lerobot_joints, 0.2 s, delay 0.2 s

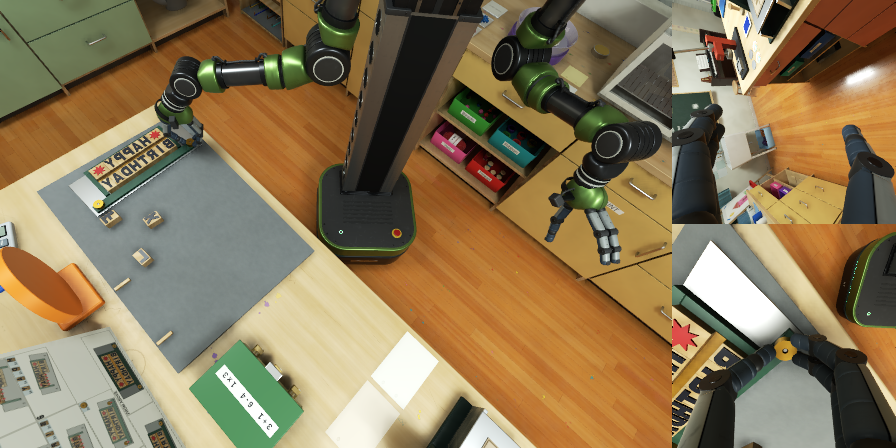R joints 89 1 80 8 -43 169, 97 -663 37, 1 3 -100, -14 99 2, 16, tips 0 -17 145, 12 16 146, -12 15 147. L joints 10 -12 124 0 -100 -1, 495 294 252, 77 14 -62, -61 -9 -78, 126, tips 0 75 145, 12 -74 147, -12 -74 147. Torso joints 766. Base. Camera 734 -314 869, -41 10 -91, 2 99 10
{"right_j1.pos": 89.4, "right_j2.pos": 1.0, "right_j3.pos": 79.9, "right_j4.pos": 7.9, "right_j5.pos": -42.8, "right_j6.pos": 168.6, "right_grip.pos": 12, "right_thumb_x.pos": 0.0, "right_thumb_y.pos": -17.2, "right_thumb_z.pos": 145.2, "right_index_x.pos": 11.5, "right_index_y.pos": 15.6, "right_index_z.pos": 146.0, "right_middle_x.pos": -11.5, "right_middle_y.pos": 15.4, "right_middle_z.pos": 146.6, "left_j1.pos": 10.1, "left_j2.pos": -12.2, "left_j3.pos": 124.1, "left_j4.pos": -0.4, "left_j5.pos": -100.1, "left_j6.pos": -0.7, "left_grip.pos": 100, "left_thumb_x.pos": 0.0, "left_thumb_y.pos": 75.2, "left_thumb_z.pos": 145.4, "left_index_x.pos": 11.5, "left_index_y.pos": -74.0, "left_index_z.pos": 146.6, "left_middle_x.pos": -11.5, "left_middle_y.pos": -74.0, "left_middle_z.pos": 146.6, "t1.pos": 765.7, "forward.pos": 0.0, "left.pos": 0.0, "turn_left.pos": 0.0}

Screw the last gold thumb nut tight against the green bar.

{"right_j1.pos": 89.4, "right_j2.pos": 0.7, "right_j3.pos": 80.7, "right_j4.pos": 9.1, "right_j5.pos": -43.2, "right_j6.pos": 165.5, "right_grip.pos": 11, "right_thumb_x.pos": 0.0, "right_thumb_y.pos": -17.3, "right_thumb_z.pos": 145.2, "right_index_x.pos": 11.5, "right_index_y.pos": 15.6, "right_index_z.pos": 146.0, "right_middle_x.pos": -11.5, "right_middle_y.pos": 15.4, "right_middle_z.pos": 146.6, "left_j1.pos": 10.1, "left_j2.pos": -12.2, "left_j3.pos": 124.0, "left_j4.pos": -0.4, "left_j5.pos": -100.1, "left_j6.pos": -0.8, "left_grip.pos": 100, "left_thumb_x.pos": 0.0, "left_thumb_y.pos": 75.2, "left_thumb_z.pos": 145.4, "left_index_x.pos": 11.5, "left_index_y.pos": -74.1, "left_index_z.pos": 146.5, "left_middle_x.pos": -11.5, "left_middle_y.pos": -74.1, "left_middle_z.pos": 146.5, "t1.pos": 765.8, "forward.pos": 0.2, "left.pos": 0.1, "turn_left.pos": 0.0}
